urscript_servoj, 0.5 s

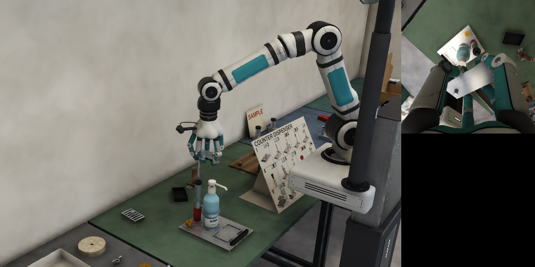R joints -47 15 104 0 60 137, 404 366 275, 0 0 -100, 0 -100 0, 15, tips 0 -16 144, 34 -11 145, 9 13 144, -9 13 144, -34 -11 144. Torso joints 716. Base. Camera -439 1542 943, 55 -75 -37, -79 -61 3
servoj([-0.8160, 0.2702, 1.8190, -0.0011, 1.0544, 2.3856])
rq_move(230)
set_thumb([0.000, -0.016, 0.144])
set_index([0.034, -0.011, 0.145])
set_middle([0.009, 0.013, 0.144])
set_ring([-0.009, 0.013, 0.144])
set_little([-0.034, -0.011, 0.144])
set_torso([0.716])
set_base([0.000, 0.000, 0.0000])

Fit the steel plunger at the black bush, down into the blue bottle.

servoj([-0.8084, 0.2860, 1.8309, 0.0072, 1.0323, 2.3824])
rq_move(255)
set_thumb([0.000, -0.010, 0.141])
set_index([0.024, -0.010, 0.142])
set_middle([0.009, 0.007, 0.142])
set_ring([-0.009, 0.009, 0.142])
set_little([-0.026, -0.011, 0.143])
set_base([0.000, 0.000, -0.0001])
